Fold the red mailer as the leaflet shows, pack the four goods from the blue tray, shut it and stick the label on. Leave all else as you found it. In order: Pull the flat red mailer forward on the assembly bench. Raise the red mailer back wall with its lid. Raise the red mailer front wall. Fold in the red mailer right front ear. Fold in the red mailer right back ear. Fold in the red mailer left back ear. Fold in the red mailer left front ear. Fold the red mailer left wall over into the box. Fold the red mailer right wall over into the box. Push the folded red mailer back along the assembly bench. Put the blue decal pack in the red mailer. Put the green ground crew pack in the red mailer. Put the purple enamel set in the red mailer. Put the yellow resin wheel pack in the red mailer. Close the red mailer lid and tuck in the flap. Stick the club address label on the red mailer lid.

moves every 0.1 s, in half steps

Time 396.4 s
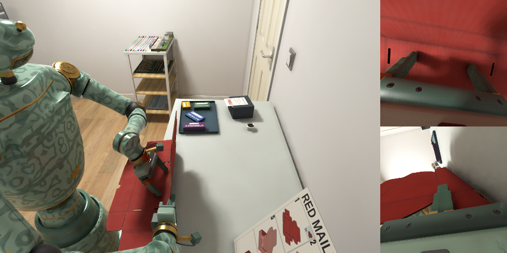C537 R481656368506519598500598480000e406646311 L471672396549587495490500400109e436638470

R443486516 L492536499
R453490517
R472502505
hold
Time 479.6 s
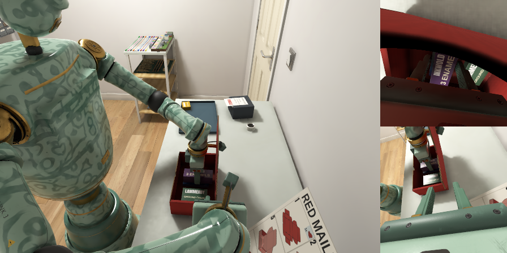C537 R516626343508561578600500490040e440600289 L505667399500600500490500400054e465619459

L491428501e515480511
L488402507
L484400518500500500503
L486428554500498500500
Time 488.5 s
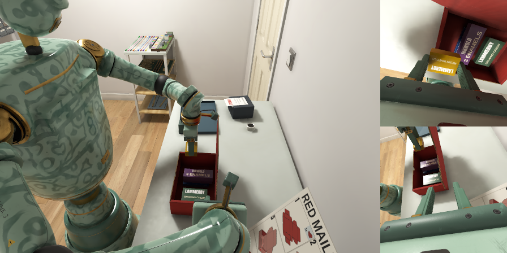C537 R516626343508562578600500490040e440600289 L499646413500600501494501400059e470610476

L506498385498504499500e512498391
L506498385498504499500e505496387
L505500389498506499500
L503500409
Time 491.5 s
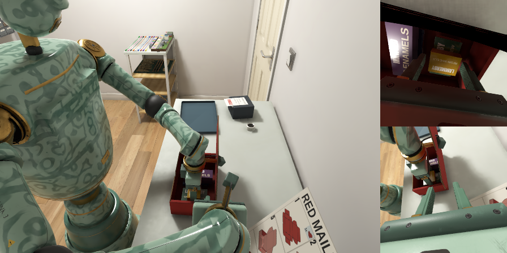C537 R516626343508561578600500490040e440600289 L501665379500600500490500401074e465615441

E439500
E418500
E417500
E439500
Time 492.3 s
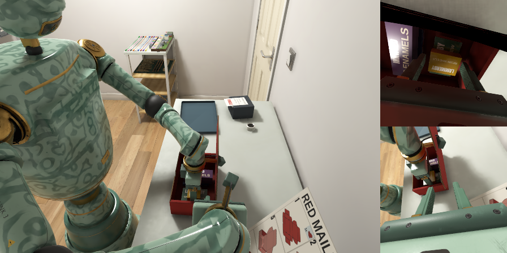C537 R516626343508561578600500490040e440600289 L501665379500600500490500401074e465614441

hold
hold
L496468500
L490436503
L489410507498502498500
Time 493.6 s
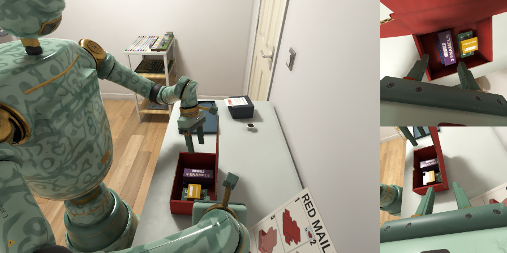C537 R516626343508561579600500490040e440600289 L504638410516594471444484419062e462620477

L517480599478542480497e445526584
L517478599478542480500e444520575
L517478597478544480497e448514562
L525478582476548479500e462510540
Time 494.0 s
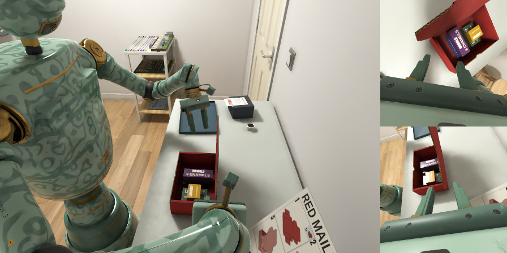C537 R516626343508561578600500490040e440600289 L508634431516586451420482443056e450625493

L535478561475552477500e484504516
L546478533473554477500e511498489
L553478510473554477500e533488470
L556480498474554479500e548478461
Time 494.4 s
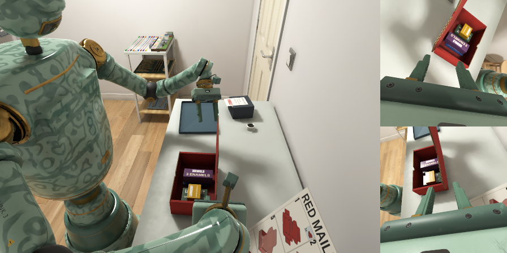C537 R516626343508562578600500490040e440600289 L518629437506572431402489481056e451625492

L552480496474552479500e556468460
L540484498480542482500
L528488499486530485500
L514492498493516493500
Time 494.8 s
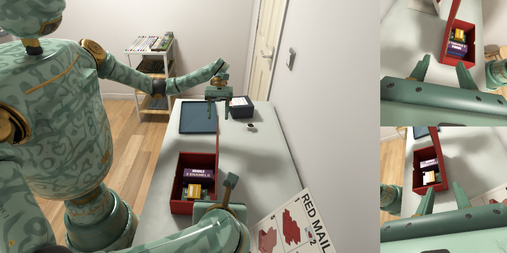C537 R516626343508562578600500490040e440600289 L526626437492562422400500509056e461618486

hold
L500500500500500500497
hold
L500498500500498500497
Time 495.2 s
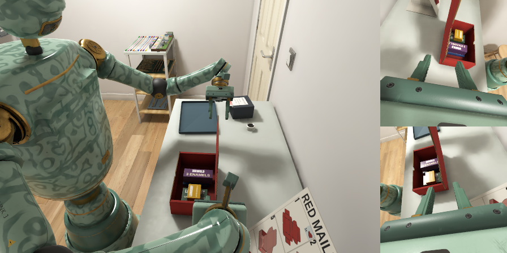C537 R516626343508562578600500490040e440600289 L526626436492561421401500510050e462617485

hold
L498500500500500500497
hold
L498500500502500500497
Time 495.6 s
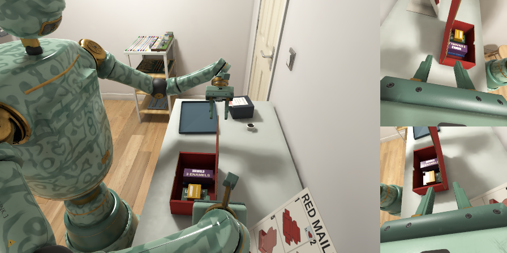C537 R516626343508561578600500490040e440600289 L526626436492561421400500510044e462617485

hold
L500498500500500498497
hold
hold
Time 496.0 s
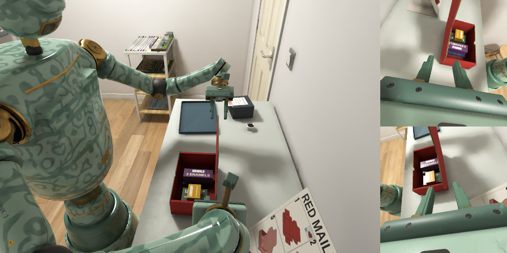C537 R516626343508561578600500490040e440600289 L526626436493561421400501510041e462617485

R500506522
R503514544
R504518556
R506518554
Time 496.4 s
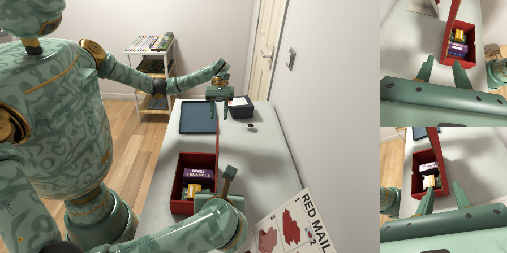C537 R517628351508562578600500490040e442602291 L526626436493561421400500510041e462617485

R504520554
R504520554 L502500500500500500503
R504518554 L526504495
R504518554 L547508489
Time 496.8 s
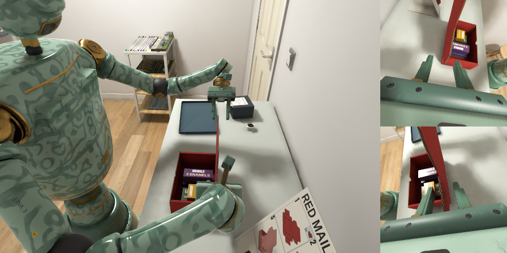C537 R518633363508562578600500490040e444605297 L530627436492561421400500510044e463616484

R505518550 L548514481
R505516542500502500461 L536520478
R501508528 L517528472
L500536466500500500503
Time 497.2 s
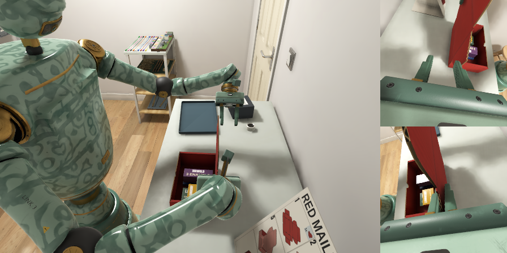C537 R519635370508561578599500489003e446608301 L536632431492561421401500510044e469611476

L494540462
L490538467
L476522480
L459506492
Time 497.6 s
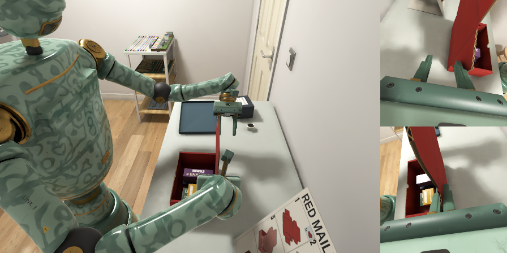C537 R519635370508561578599500490003e446608301 L532638425492561421401500510047e466616473

L449500493e461546512
L450498483e462540504
L456498469
L463498458
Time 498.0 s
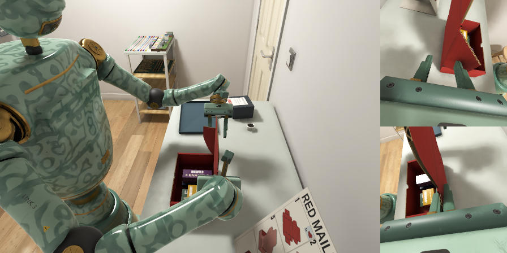C537 R518635370507562579600500491003e447607302 L523638421492562422401500510047e459624475

L475498450
L486498447500500500487
L494498448
L499498452498500500481
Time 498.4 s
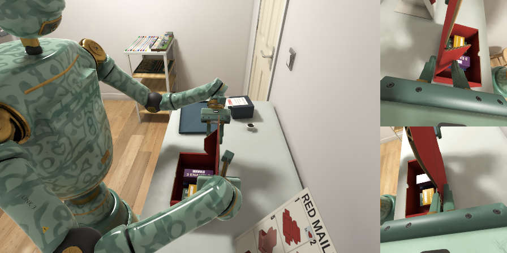C537 R519635369508562578599500489003e446608301 L521638412492562422401500510020e457627471

L505498469
R498498504500500500500 L508498483498500500485
L510498495
L506500495
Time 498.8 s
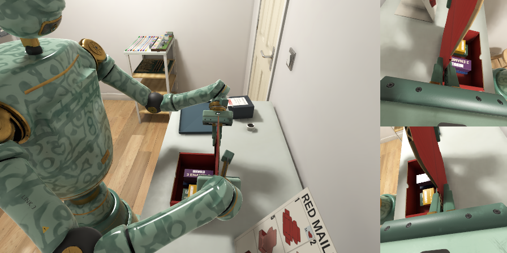C537 R519635369508562578599500490003e446607301 L522638409492562422401500511006e459626468

R499500506
L502500496500498500500
hold
L502500498
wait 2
R499500506500500500528
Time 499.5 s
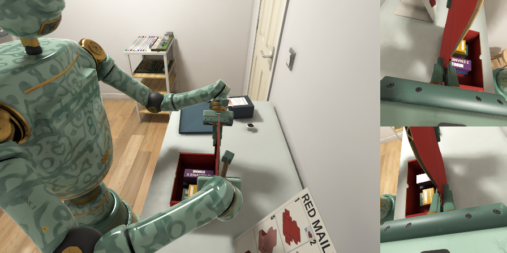C537 R519635369508562578599500490003e446607301 L522638409491562422401500511006e459625468

hold
R498500502
R498498500
hold
hold
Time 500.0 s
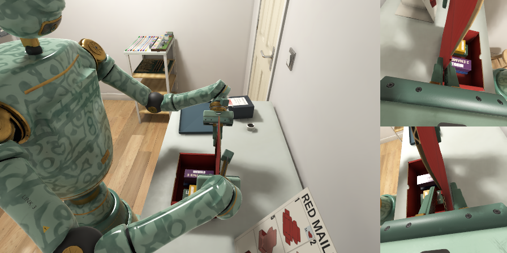C537 R519635370508562578599500490031e446608301 L522638409492562422401500511006e459625468

R498494484
R495484456
R492476428
R491470413
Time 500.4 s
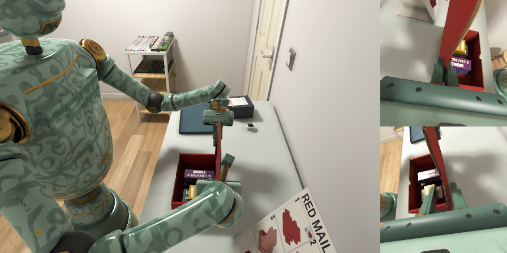C537 R518633362508562578599500490031e444606297 L523638409492561422401500510006e459625468

R490468411
R491470413
R507478431500500500510
R536492462
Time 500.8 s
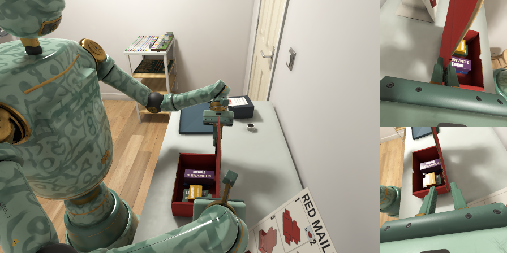C537 R517627344509562578599500489041e441601290 L522638409492561421401500510005e459625468

R553506490500498500505
R547512505
R532522517
R515534529
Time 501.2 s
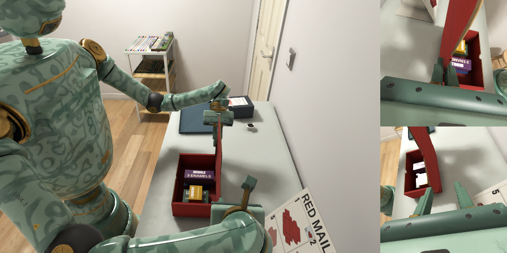C537 R526629344507561579600500490046e449599299 L523638409492561421401500510005e459625467

R506542538
R500546540
R491546543
R473542545
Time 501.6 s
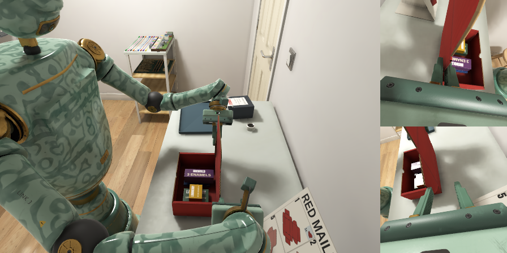C537 R526633347507560580600501491046e450601301 L522638410492563422401500510006e459625468

R459536547
R459526547
R461502532
R466500538
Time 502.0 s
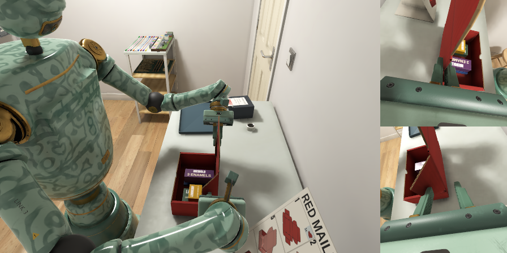C537 R518638355507561579600500490046e443607297 L522638409491562422401501511006e459625468

R479500545e491506495
R491500551
R500500552500500500489
R506496554
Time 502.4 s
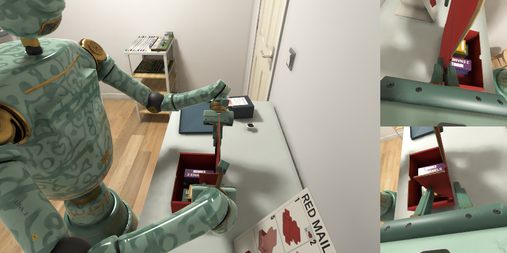C537 R515638365508562578599500490035e443609297 L523638409492562422401500510006e459625468

R508498541500500500480
R512498521
R509500509500500500485
R506500503
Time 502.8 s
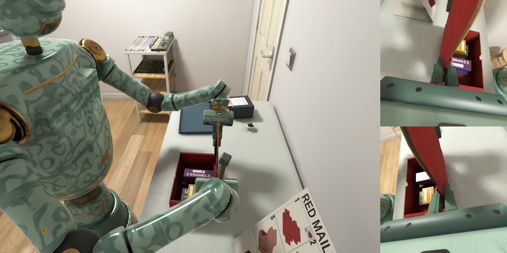C537 R518638370508562578599500490007e445609301 L522638409491562422401500512006e459625468

R504500504
hold
hold
hold
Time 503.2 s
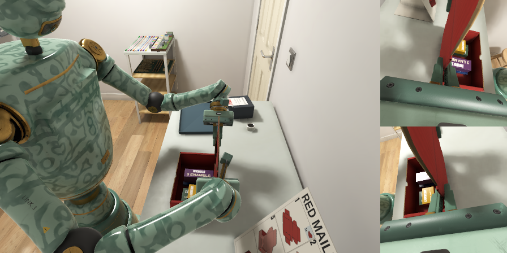C537 R518638370508562578600500491006e446608301 L522638409491562422401500511006e459625468

R490502505500502484500 L490500497498496484500e475526493
R479504506499502468500 L480502498497496468500
R466508506497500454500 L468506499495496452500
R463512508496500446500 L466510498492498447500
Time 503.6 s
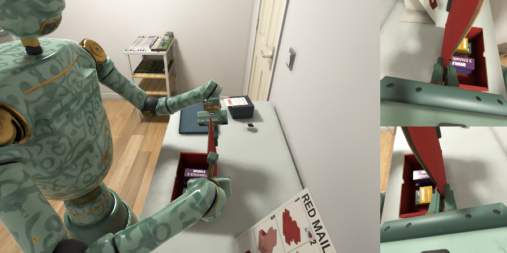C537 R515638370520561577598480491006e439613297 L519639410503561421403520511006e451633467

R463516508496500442500 L466514498492498443500e403564474
R465518508496500444500 L466516498492498443500e397556463
R467522510498498444500 L468520497492498445500e395548459
R471522509498498448500 L472520497492498447500e401534458
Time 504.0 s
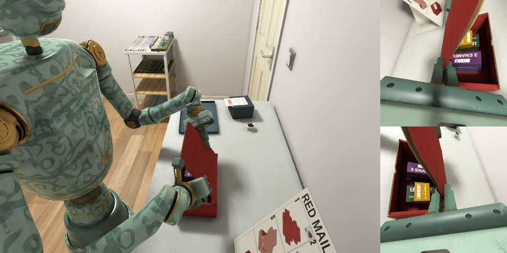C537 R508641370544551574581442492006e422622292 L512642410527551418419558510006e432644462

R477518509500500460500 L478516498491498459500e422524466
R485512508501500474524 L486510498493498475500
L494506497495498487500
R498502504502500496500
